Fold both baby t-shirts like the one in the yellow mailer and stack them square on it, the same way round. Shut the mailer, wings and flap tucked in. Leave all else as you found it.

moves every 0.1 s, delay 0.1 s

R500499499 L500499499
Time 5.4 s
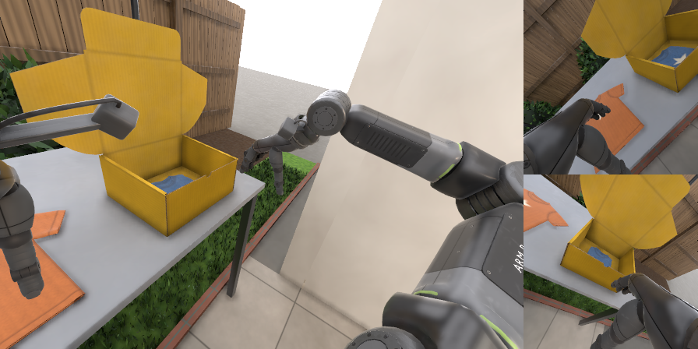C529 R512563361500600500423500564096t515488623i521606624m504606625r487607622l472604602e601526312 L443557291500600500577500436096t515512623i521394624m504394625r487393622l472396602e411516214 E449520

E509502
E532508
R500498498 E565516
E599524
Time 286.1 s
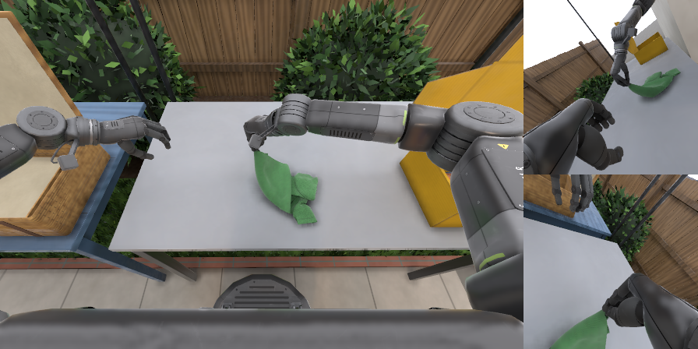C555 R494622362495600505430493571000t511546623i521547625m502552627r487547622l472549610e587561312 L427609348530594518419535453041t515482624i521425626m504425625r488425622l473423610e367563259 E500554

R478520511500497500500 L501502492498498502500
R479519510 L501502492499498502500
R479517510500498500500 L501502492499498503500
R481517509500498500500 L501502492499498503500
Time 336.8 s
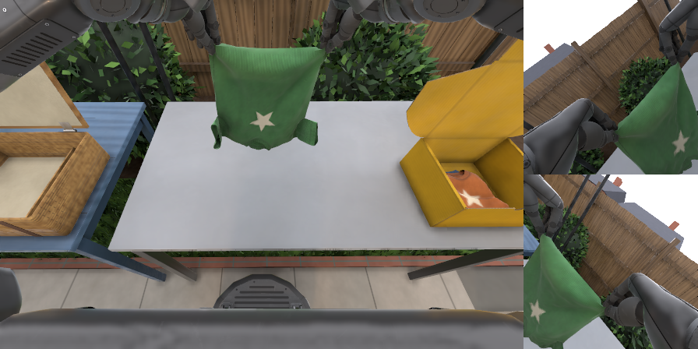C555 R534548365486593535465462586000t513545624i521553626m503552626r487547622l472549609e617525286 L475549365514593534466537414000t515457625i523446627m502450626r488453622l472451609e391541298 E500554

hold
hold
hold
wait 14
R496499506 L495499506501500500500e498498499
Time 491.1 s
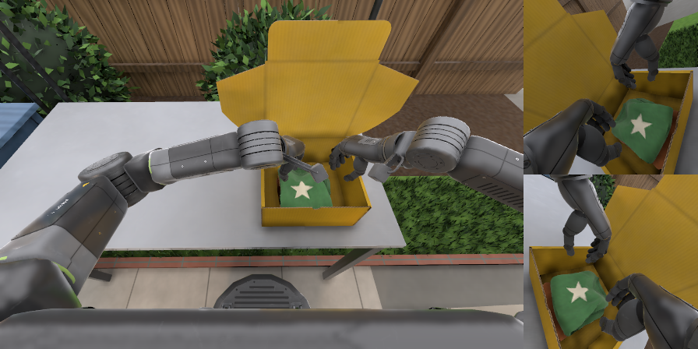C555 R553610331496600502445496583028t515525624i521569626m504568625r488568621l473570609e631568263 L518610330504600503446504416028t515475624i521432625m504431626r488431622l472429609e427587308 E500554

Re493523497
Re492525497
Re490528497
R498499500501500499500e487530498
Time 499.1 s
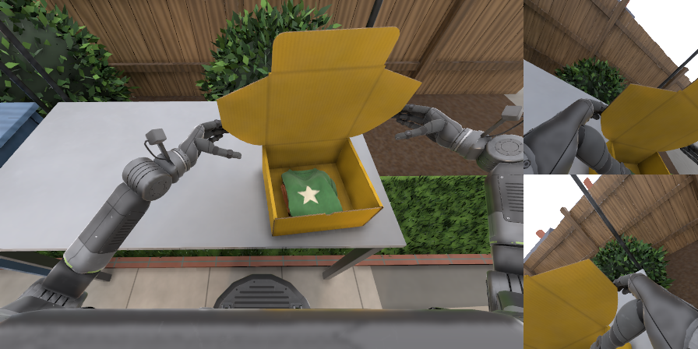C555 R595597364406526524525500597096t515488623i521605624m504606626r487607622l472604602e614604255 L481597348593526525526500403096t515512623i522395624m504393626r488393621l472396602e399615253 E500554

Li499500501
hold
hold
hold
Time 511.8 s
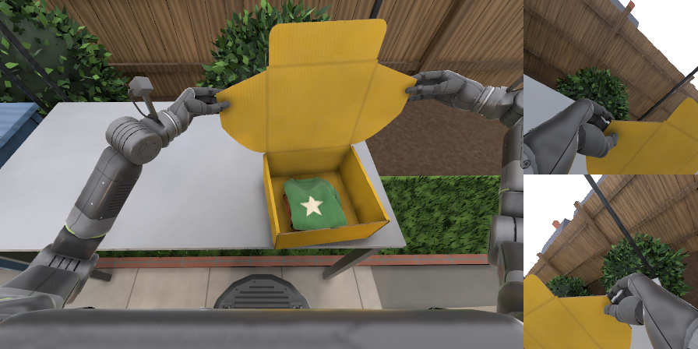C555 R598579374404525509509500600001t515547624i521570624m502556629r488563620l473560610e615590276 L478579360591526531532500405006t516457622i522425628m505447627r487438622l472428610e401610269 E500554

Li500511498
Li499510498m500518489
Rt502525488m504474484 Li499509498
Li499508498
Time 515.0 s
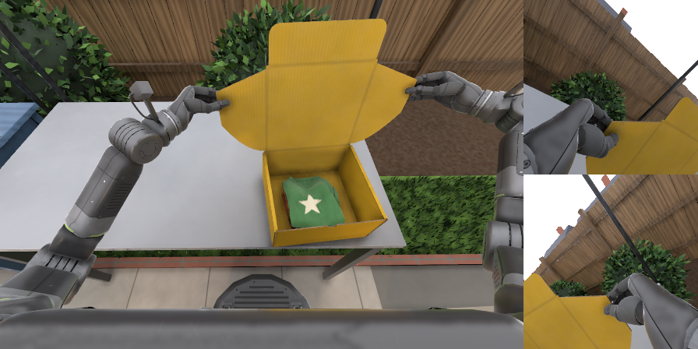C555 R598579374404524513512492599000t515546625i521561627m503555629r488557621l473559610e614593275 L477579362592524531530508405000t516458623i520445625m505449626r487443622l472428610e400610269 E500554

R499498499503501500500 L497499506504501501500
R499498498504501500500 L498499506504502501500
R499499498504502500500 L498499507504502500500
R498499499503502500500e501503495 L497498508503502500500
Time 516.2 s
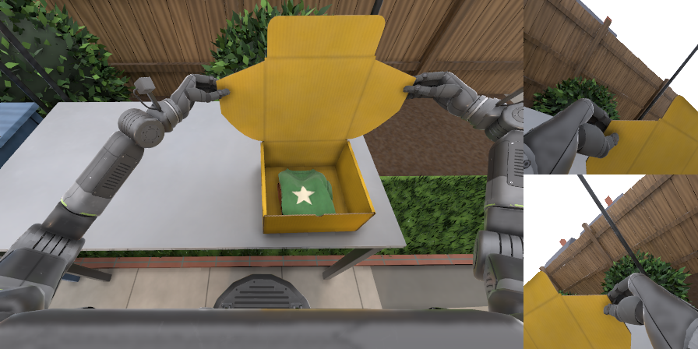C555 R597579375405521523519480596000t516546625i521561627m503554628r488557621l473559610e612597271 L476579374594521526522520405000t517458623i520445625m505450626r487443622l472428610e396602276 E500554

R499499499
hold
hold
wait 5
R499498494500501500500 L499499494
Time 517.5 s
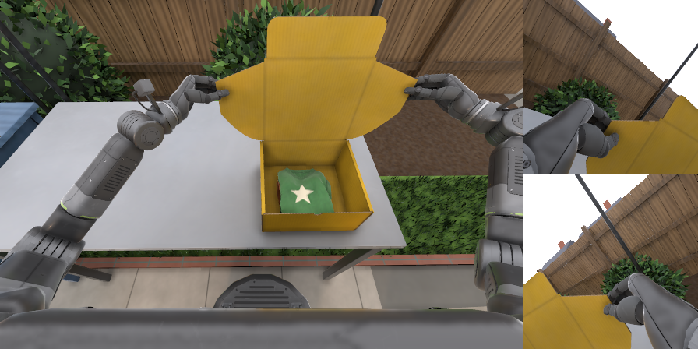C555 R597579373406521527523479595000t516546625i521561627m503554628r488557621l473559610e612600267 L476579372594521528524521405000t517458623i520445625m505449626r487443622l472428610e396604274 E500554

R499498489500504499500 L500497488500496500500e505509491
R498498489500504499500 L500498489500496501500e508510492
R498498489500505499500 L501499490500495501500
R497499490499505499500 L502499490499495501500
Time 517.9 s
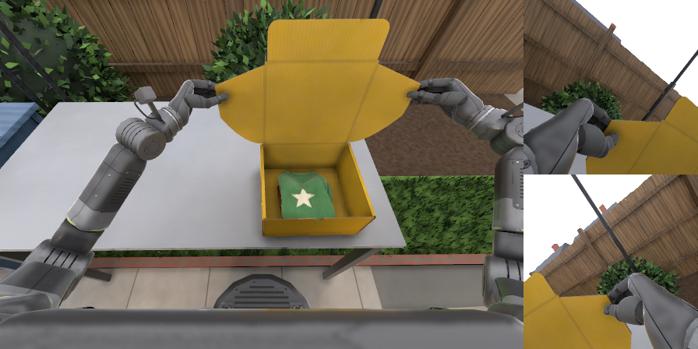C555 R597579368408522533529479594000t516546625i521561627m503554628r488557621l473559610e613602260 L476579367591522534530521407000t517458623i520445625m505449626r487443622l472428610e400609270 E500554

R497498490499505499500 L502498490499495501500
R496499490499505499500 L502499489500495500500
R495499490500505499500 L503499490500495500500
R494499490500505499500 L504499490500495501500
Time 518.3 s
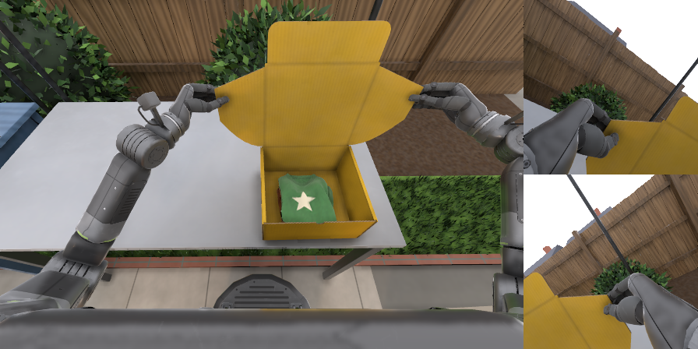C555 R597579365411523539535479591000t516546625i521561627m503554628r488557621l473559610e615603253 L476578364589523540535521409000t517458623i520445625m505449626r487443622l472428610e405615266 E500554

R493499491499505499500 L505499490500495501500
R493499491499505499500 L506499490499495501500
R492500491499504499500 L506499491499495500500i501504499
R492500491499504500500e505497484 L507499491499495500500i501507498
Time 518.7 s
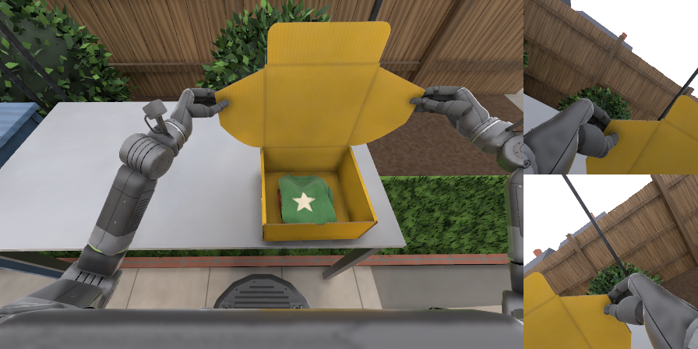C555 R596579361415524547543479588000t516547625i521561627m503555628r488557621l473559610e616604246 L477578360584525548543521412000t517458623i520445625m505449626r487443622l472428610e412620263 E500554

R491500492499504500500 L508500491499495500500i501511496
R491501493499504499500 L508500492500496501500i500513495
R491501494498504499500 L508500494500497501500
R491501495498503499500 L507501495499498500500
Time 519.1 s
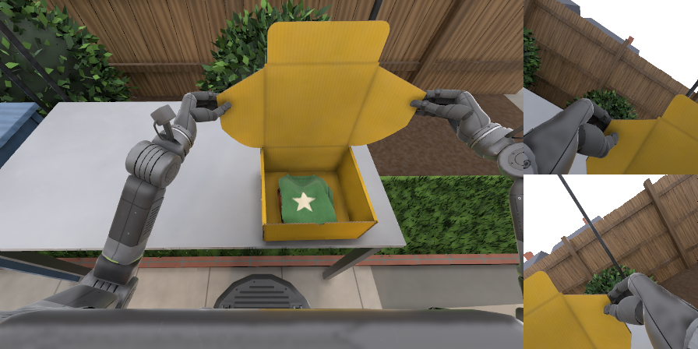C555 R594578358418525552548478585000t516547625i521562627m503555628r488557621l473559610e617603240 L478578357580525554550521416000t517457622i522444626m505449626r487443622l472428610e419623260 E500554

R492502496499502500500 L506500496499498500500i498513495
hold
hold
hold
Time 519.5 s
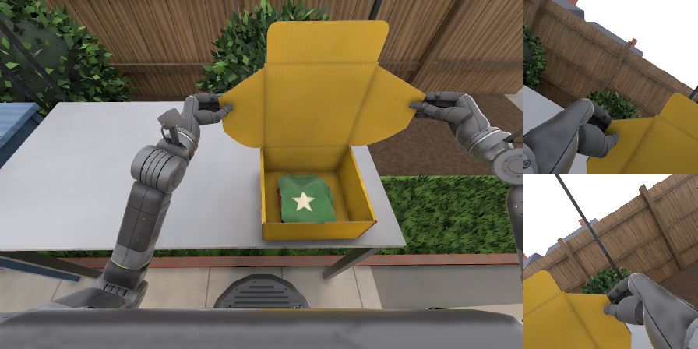C555 R593578356421525556552478582000t516547625i521562627m503554628r488557621l473559610e617603237 L480578355578526557553521418000t518458622i522444626m505449626r487443622l472428610e424625259 E500554

hold
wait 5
R496499500496499496500 L503498499497501504500
R495496499494500493500 L503495498495501507500
R495496500496501493500 L504495499497500506500
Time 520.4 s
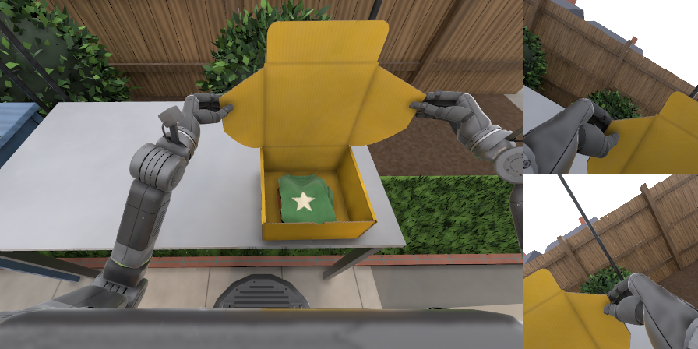C555 R593577356422530555551478583000t516547625i521561627m503554628r488557621l473559610e618602237 L480577355576530557553521418000t518458623i522444626m505449626r487443622l472428610e423625260 E500554

R494498501499502496500 L504497500500498504500
R493499499500503498500 L506499499501497503500
R492499497500505499500 L507499497501496502500
R492500496500506499500 L508499496501495501500e512502500
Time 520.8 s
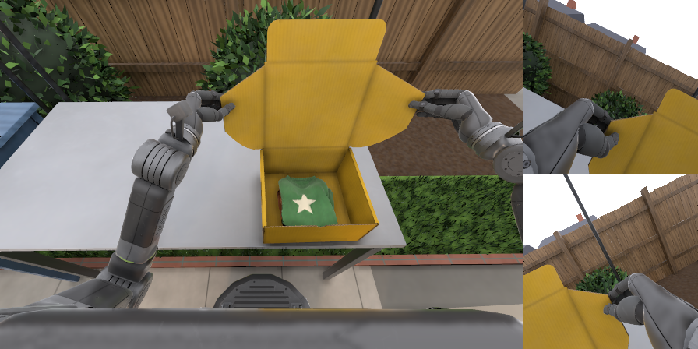C555 R591577355426534558553476581000t516547625i521562627m503554628r488557621l473559610e620600237 L481577355572535560555524420000t518458623i522444626m505450625r487443622l472428610e425624264 E500554

R491500496500506498500 L508500496500495501500e509501502
R491500497500505498500 L509500496500495502500e508500504
R491500498500505499500 L509500497500495502500e509500504
R491501498500505499500 L509500497500495502500e509500504
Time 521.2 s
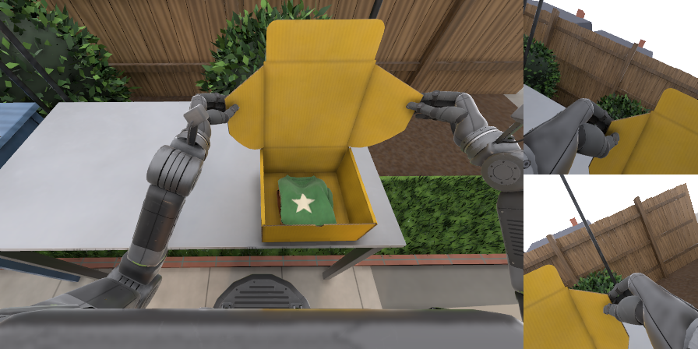C555 R590576354432535564559474576000t516547625i521562627m503554628r488557621l473559610e615605236 L483577353567535566561525425000t518458623i522444626m505451625r487443622l472428610e430625264 E500554

R490501498499506499500r500499500 L509500498500495501500e508500504
R490502499499506499500 L509501498500495501500e508500505
R490502499499506499500e487512504 L508501499500495502500e508500505
R490503500499505499500e487511504 L509502499500496502500e508500506
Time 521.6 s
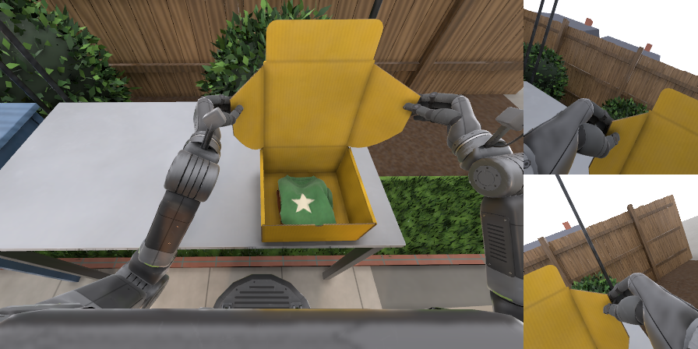C555 R587576353439535571566473570000t517547625i521562627m503554628r488556621l473559610e609611238 L486576352559536572568527431000t518459623i522444626m505451625r487443622l472428610e433625265 E500554

R490503500499505499500e485512505 L510502499500496502500e508499506
R489503500499505499500 L510502499500495501500e508498507
R489503501499506499500 L509502500500495501500e508498508
R489504501499506499500 L509502500499495501500e509497508
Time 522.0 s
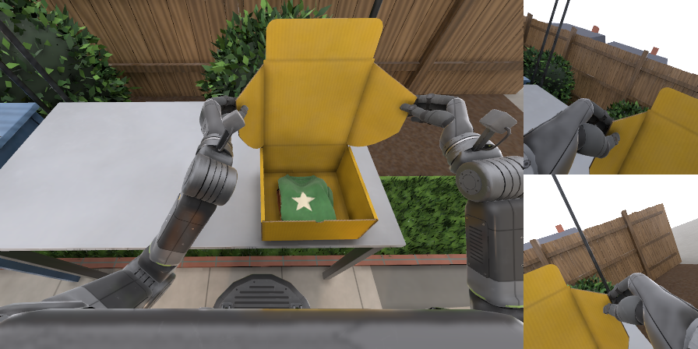C555 R584576352446536576571471564000t517547625i521562627m503554628r488556621l473559610e603616239 L488576351553536577573528437000t519459623i522444626m505451625r487443622l472428610e436625268 E500554

R489504501499505500500 L509503500499495502500e509497508
R489503502499505500500 L510502500500495502500e508496509
R489504502499505500500 L509502500500495501500e508497509
L507502501
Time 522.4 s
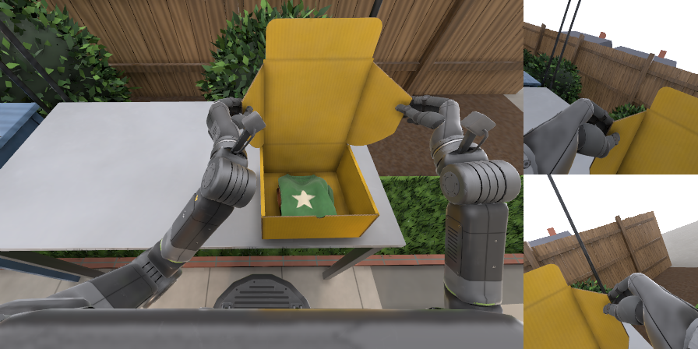C555 R581576351453536581576470557000t517547625i521562627m503554628r488556621l473559610e595620241 L491576351545536582577530444000t519459623i522444626m505451625r487443622l472428610e440624271 E500554

R495503503498501500500
hold
hold
hold
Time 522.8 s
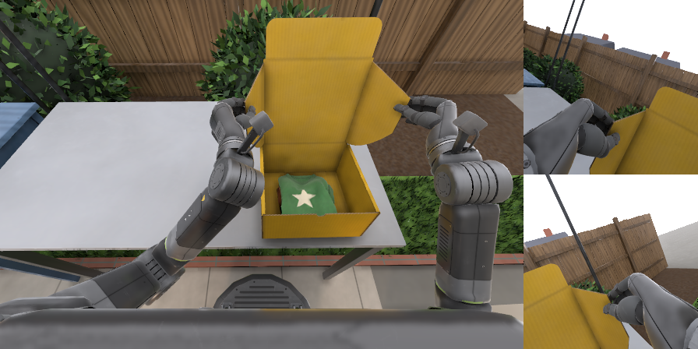C555 R581576351455536582577469556000t517547625i521562627m503554628r488556621l473559610e592622242 L492576351544536582579530446000t519459623i522444626m505451625r487443622l472428610e441623272 E500554

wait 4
L501501501e497498504
R497502502 L501500501e494496507
R497500502 L501499501e493495509
R497500502 L501498500e493494510
R497500502 L501498500e493494510
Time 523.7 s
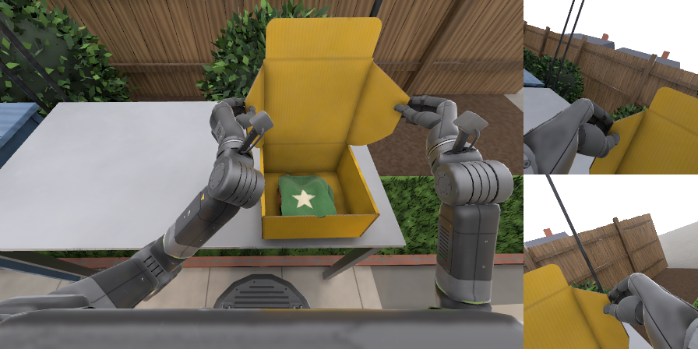C555 R581576351455536582577469556000t517547625i521562627m503554628r488556621l473559610e592622243 L492576351544536582578530446000t519459623i522444626m505451625r487443622l472428610e440622274 E500554

R497499502 L501498500e494494509
R498499502 L501497500e494494510
R498499501 L500497500e495494509
R498499501 L500497500e497496507
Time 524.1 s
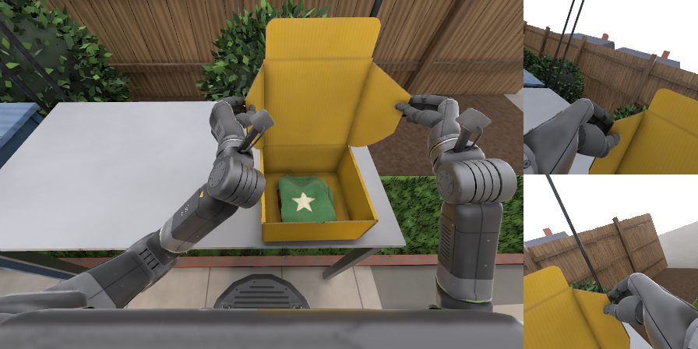C555 R580575351455536582577470556000t517547625i521562627m503553628r488556621l473559610e593622243 L492575350543536582578530445000t519459623i522444626m505452624r487443622l472428610e437620278 E500554

R497498501 L500497500e499497504
hold
hold
hold
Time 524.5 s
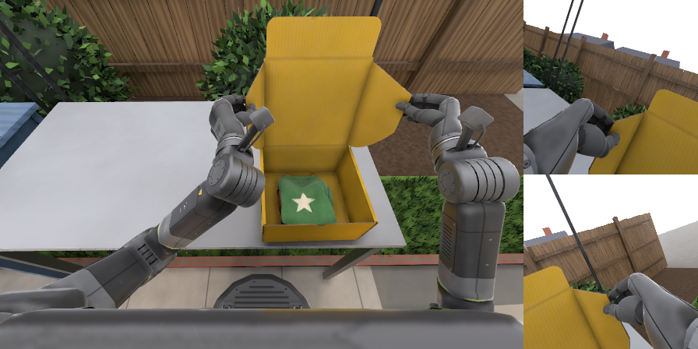C555 R580574351455537581577470556000t517547625i521562627m503553628r488556621l473559610e593621244 L493574350544537582578530445000t519459623i522444626m505452624r487443622l472428610e436619279 E500554

hold
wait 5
R497497499 L500498502500500500500
R496495499500501500500 L500497504500499500500
R496495501499502500500 L501497504499499500500
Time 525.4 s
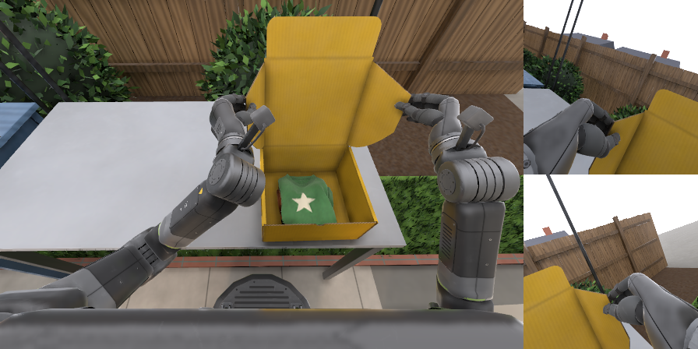C555 R580574351455537581577470556000t517547625i521562627m503553628r488556621l473559610e593621244 L493574351543537582578530445000t519459623i522444626m505452624r487443622l472428610e436618280 E500554

R495496502499502500500 L502497503499499500500
R494497502499502500500 L504498503499498501500
R493498503499502500500 L505498503499497501500
R492498504499503500500 L506498503499497500500
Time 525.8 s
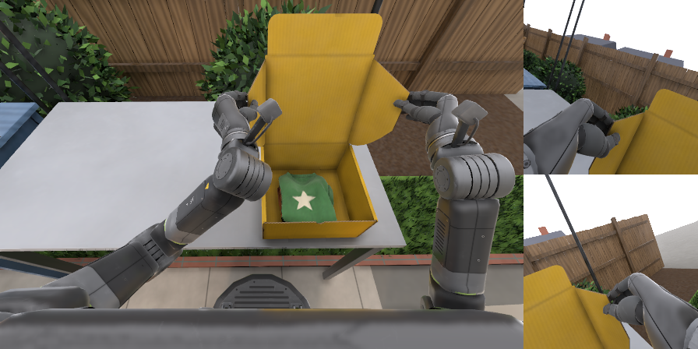C555 R579573351458538582579470554000t517547625i521562627m503553628r488556621l473559610e591622247 L494573352541538583580530447000t519459623i522444626m505452624r487443622l472428610e440618281 E500554

R491498504499504499500 L506498504499497500500
R490498505498504499500 L507499505499496501500
R489498506498504500500 L508499506499495501500
R489498507498505500500 L509499506498495500500e514492510
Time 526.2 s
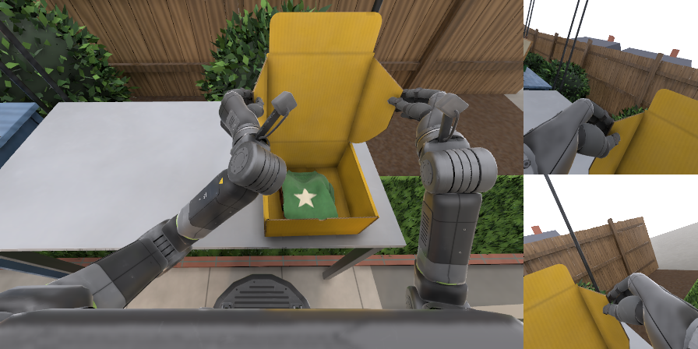C555 R576573353463540584582470550000t517546625i521562627m503553627r488556621l473559610e587623252 L497573354535540585582530452000t519459623i522444626m505452624r487443622l472428610e445616283 E500554

R489499507498505500500 L510498506498496500500e511490513
R488498507498505500500 L509498506498496500500e510489513
R488498506498504500500 L508499507499495500500e510489512
R489498506499504500500 L508498506499496500500e509489512
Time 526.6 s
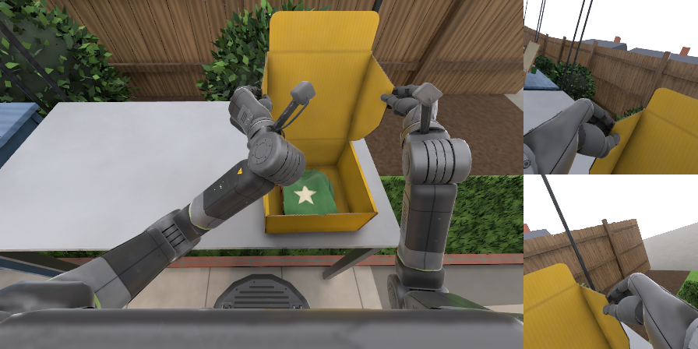C555 R572573356470542586585471544000t517546625i521562627m503553627r488556621l473559610e580624259 L500573357529542586586529457000t519460623i522444626m505452624r487443622l472428610e450613288 E500554

R490499506499504500500 L508499505499497500500e508490511
R490499505499503500500 L507499505499497500500e507490510
R491498504499502500500 L506499504499498500500e505490509
R492498504499501501500 L505498503499498500500e503491509
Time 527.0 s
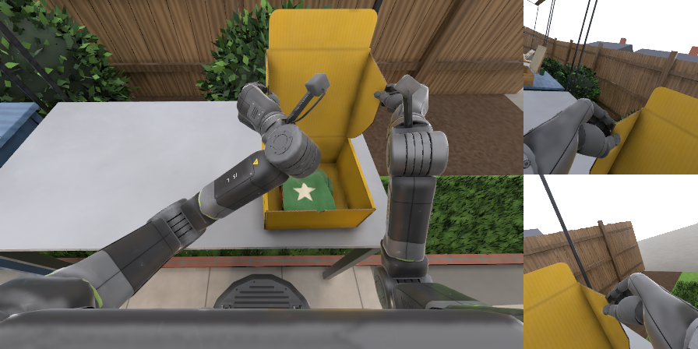C555 R570572358475543587587471540000t517545625i521562627m503553627r488556621l473559610e575624263 L503573359524543587588529462000t519460624i522445626m505452624r487443622l472428610e454608292 E500554

R493498503499501501500 L504499503e502491508
R494499502499501500500 L504499502499499500500e501492507
R495499502499501500500 L503499501e500493507
Le500496504
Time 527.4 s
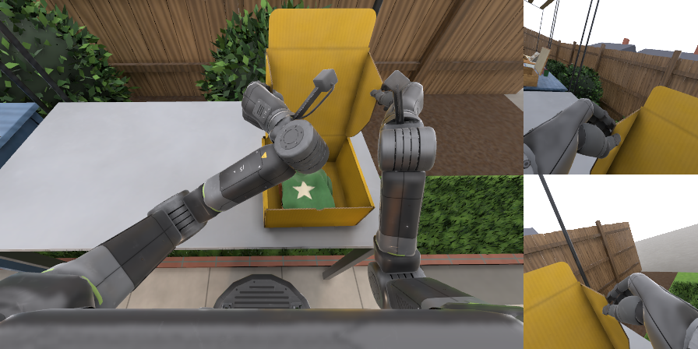C555 R568573360479545587588471537000t517545625i521562627m503553628r488556621l473559610e572624266 L505573361520545587589529465000t519461624i522445626m505452625r487443622l472428610e455605296 E500554

R496499500 L500499500
L500498499500501499500
hold
hold
hold
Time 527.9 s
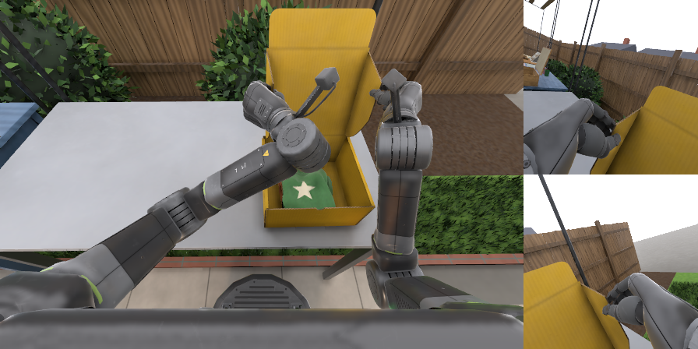C555 R568573360479545587589471536000t517545625i521562627m503553628r488556621l473559610e571623267 L505573361520545587589529465000t519461624i522445626m505451625r487443622l472428610e455604297 E500554

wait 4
Li499504498m500509494r500498500l500498500
Li498506497m500493500r501494499l500495500
Li498509496m502493500r501494499
Li498513495m501493500r501494499
Li499514495m502493500r500492500
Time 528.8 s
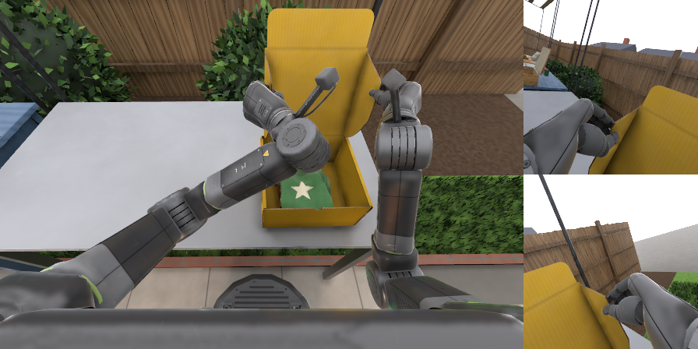C555 R567573360479545587588471536000t517545625i521562627m503553627r488556621l473559610e571623267 L505573361520545587589529465000t518457623i520440626m504446624r488439621l472424610e455604297 E500554

R498498499500499501500 Li500514495m502491502r500491501
Lm501491503r499491501
Lm500496502r500494500
hold
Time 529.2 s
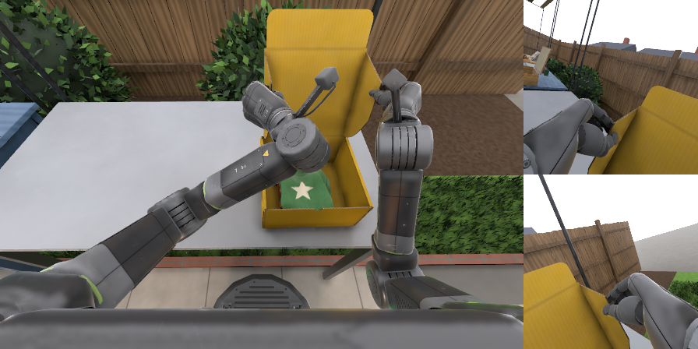C555 R567573360478545587588471537000t517545625i521562627m503553627r488556621l473559610e571623267 L505573361521545587589528464004t517457622i519441626m506436627r488428622l472424610e455604297 E500554

hold
Rm500507500r500506499l500509500
hold
Rr500507499l501509500
Rt499520491i500487497m500507500r500509501l500509500
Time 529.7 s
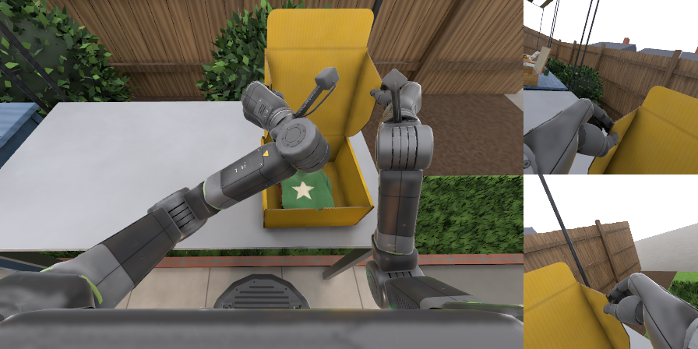C555 R567573360478545587588472537000t517548624i521564627m503557628r488558621l473563610e571623267 L505573361521545587589528464003t517457622i519441626m506436627r488426621l472424610e455604297 E500554

Ri500485496m500507499r500509501l500509500
Rt498517492m499507500r500510501
Rm499501501
hold
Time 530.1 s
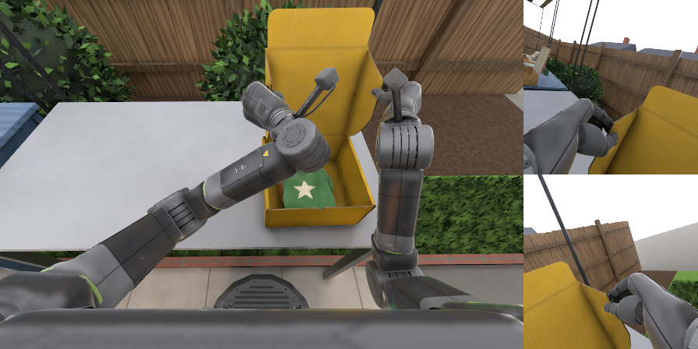C555 R567573360478545587589472537001t517550624i521567628m503567627r488570621l473576610e571623267 L505573361521545587589528464003t517457622i519441626m506436627r488426621l472424610e455604297 E500554

hold
hold
R499501496501499500500 L500501497501501500500e496499502
R500502493503499500500 L501503494503501500500e492499502
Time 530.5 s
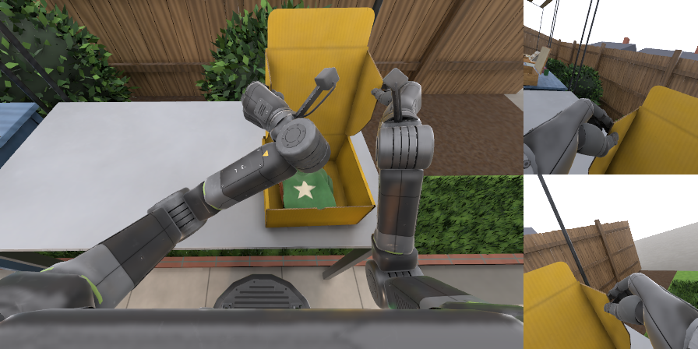C555 R567573360478545587589472537001t517550624i521567628m502566628r488574622l473577610e571623267 L505573361521545587589528464003t517457622i519441626m506436627r488426621l472424610e455604297 E500554

R500502491504499499500 L500503491504501500500e491499502
R499502490505499499500 L499502490504501500500e492500501
R499503488504499499500 L499503489504501500500e494504497
R499504487504499500500 L499503488504501500500e497509492
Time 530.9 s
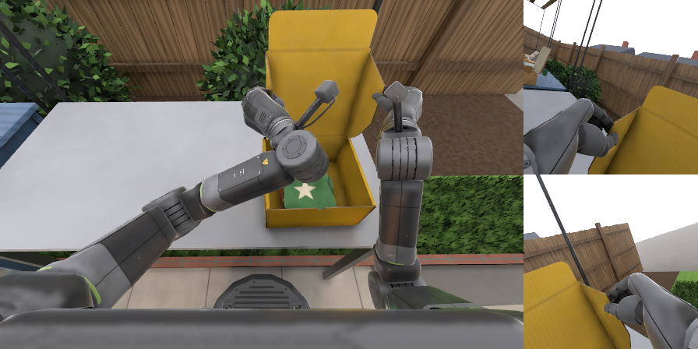C555 R568574358477540589588470536001t517550624i521567628m502566628r488574622l473577610e572626260 L506574359521540589589530465003t517457622i519441626m506436627r488426621l472424610e452603297 E500554

R499505486504499500500 L500505486504501500500e500514487
R498506484504499500500 L500506484504501500500e499514486
R498508483504499499500 L500508483504501500500e499515483
R498509483504499499500 L499509483504501500500e500518479
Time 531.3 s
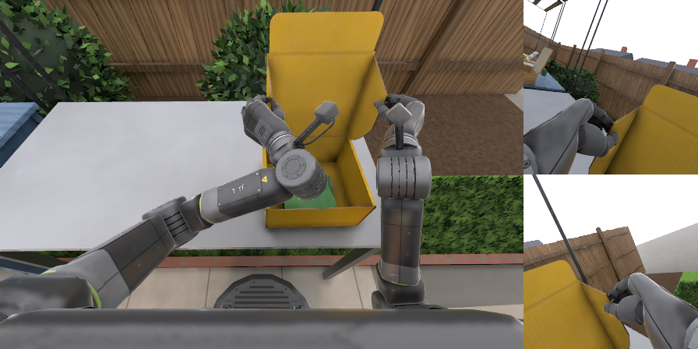C555 R568576352477535591588468535001t517550624i521567628m502566628r488574622l473577610e572628250 L506576353522534591589532467003t517457622i519441626m506436627r488426621l472424610e451608293 E500554

R498511483504499500500 L499511483504501501500e501520476
R498511483504499500500e503501465 L500512483503501501500e500519476
R499512485504499499500e509497466 L500512484503501500500e498514480
R499512487503499499500e513495469 L500512486503501500500
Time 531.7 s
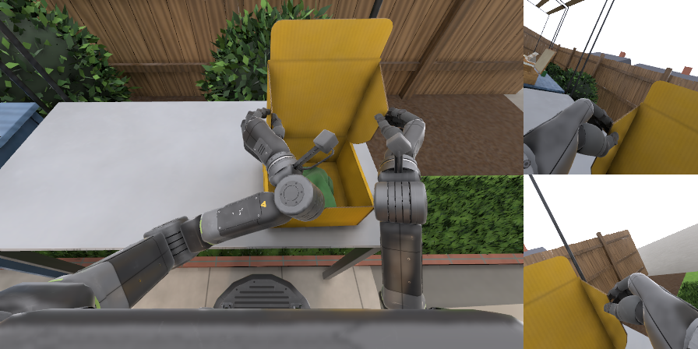C555 R568579346476529593588466533001t517550624i522567628m502566628r488574622l473577610e572629236 L506579347523529593588534468003t517457622i519441626m506436627r488426621l472424610e451615284 E500554

R498511490503499500500e507495472 L499512489504501500500
R498510492503499500500e499497475 L499511491504501501500e495509486
R498509494504499499500e498497478 L499510494503500501500e498510484
R498509495503499499500e501497482 L499509495503500500500e498509485
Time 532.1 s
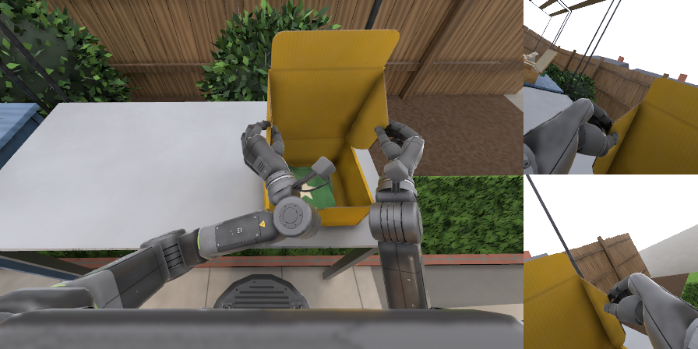C555 R568584340476523594588464531001t517550624i522567628m502566628r488574622l473577610e573628225 L506583341523522595588537470003t518456622i519440626m506436627r488426621l472424610e448619279 E500554

R499507497503499500500e503496486 L500508497503501500500e496505490
R499507499503498500500e502497488 L500507498503501501500
R498505500e502498493
Re502499497 L499504501
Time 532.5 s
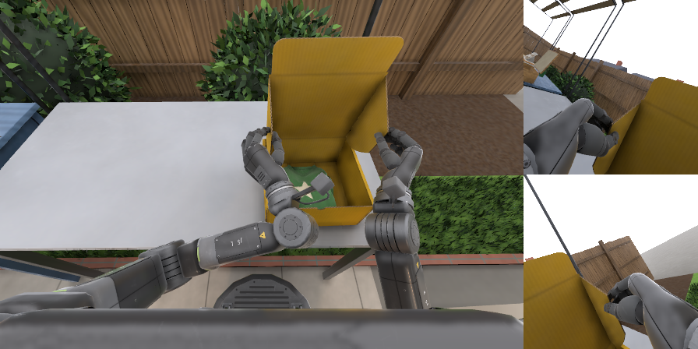C555 R568586337475517595588462530001t517550624i522567628m502566628r488574622l473577610e573626218 L506585339524517596588538471003t518456622i519440626m506436627r488426621l472424610e447622275 E500554

hold
hold
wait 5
R499502500 L500502500
R499504498 L501503497
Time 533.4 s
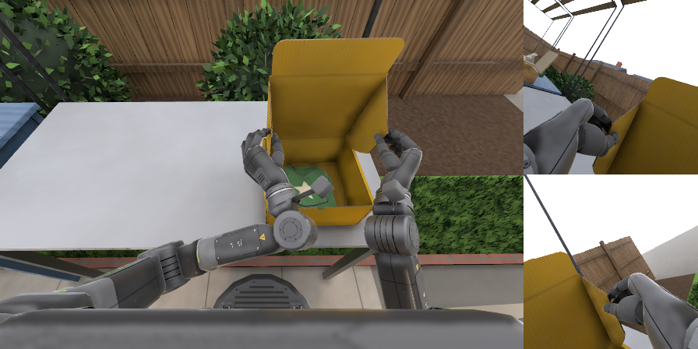C555 R568587337475516595588462530001t517550624i522568628m502566628r488574622l473577610e573626217 L506586338524516596588539472003t518456622i519440626m506436627r488426621l472424610e447622275 E500554

R498505497 L502504496498500501500
R497506496 L502505496497500501500
R497507496498499500500 L501506496497501501500
R498508496497500500500 L501507495497501500500
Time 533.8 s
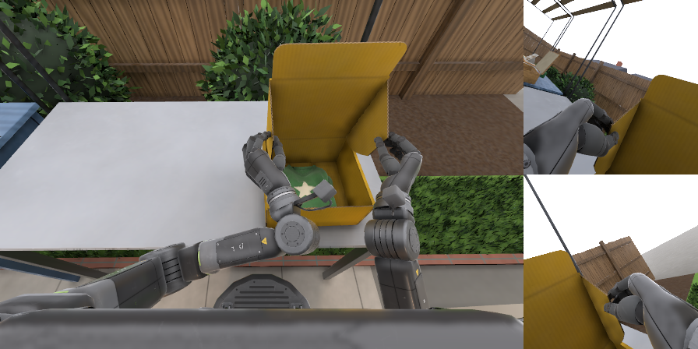C555 R568588335475516595588462530001t517550624i522568628m502566628r488574622l473577610e571626214 L507587336523518596588539472003t518456622i519440626m506436627r488426621l472424610e448622274 E500554

R498509495497500499500e506495490 L502509495497500500500
R497511494497499499500e510493487 L502511494497500500500
R498513493e511492486 L502513492e501506485
R499515492497499500500e505493484 L501514492497501501500e502509478
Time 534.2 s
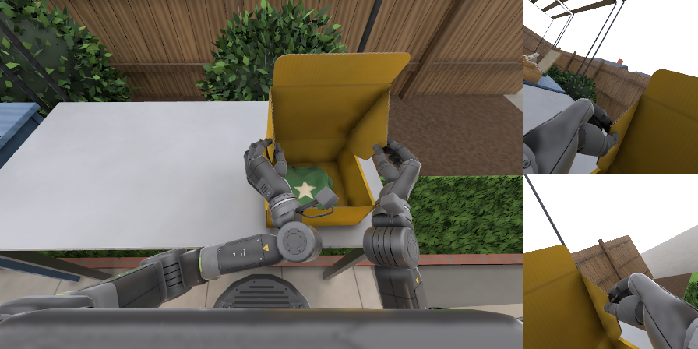C555 R568591332475519595588463531001t517550624i522568628m502566628r488574622l473577610e572624209 L507590333523520595588537471003t518456622i519440626m506436627r488426621l472424610e448623271 E500554

R498516492e500493483 L500515492
R498517493498500499500e503492484 L500516492497501500500
R498518493497500499500e507491485 L500517493497500500500
R499518493e504491485 L500517493
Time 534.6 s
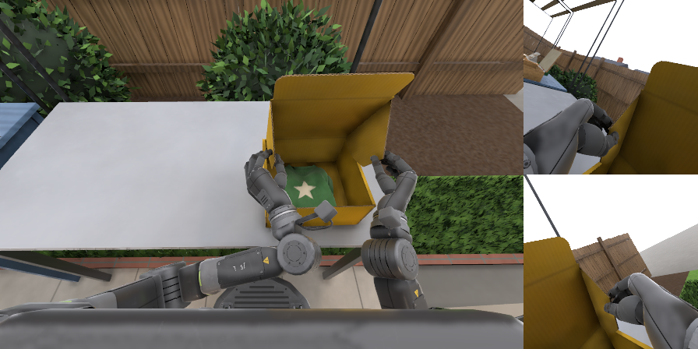C555 R567596329475520595588464531002t517551624i522569628m502566628r488574622l473577610e572621203 L508594330524522595588537469003t518456622i519440626m506436627r488426621l472424610e448626264 E500554

R499518495497499499500 L500517494498500501500
R499517496e502493489 L500517495497501501500
R498516496e506494491 L500516496
R498514497498499500500e507494493 L500514496497501500500
